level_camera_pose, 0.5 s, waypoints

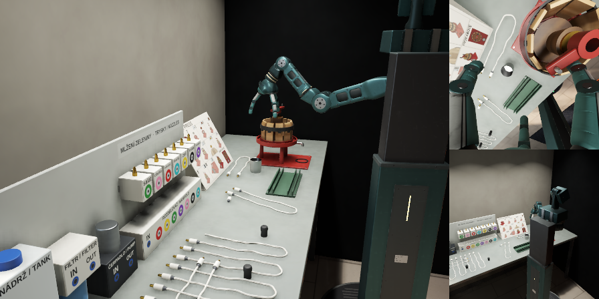R 210 351 1813, 1 100 0, 98 -1 -22, 148, tips 0 -84 153, 75 43 152, -72 42 152. Base. Camera 637, 0 29 96, 100 1 0
R552588703501600500598499478148t500500500i500500500m500500500 B500500500

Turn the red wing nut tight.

R548588722500600500598500478148i498498501
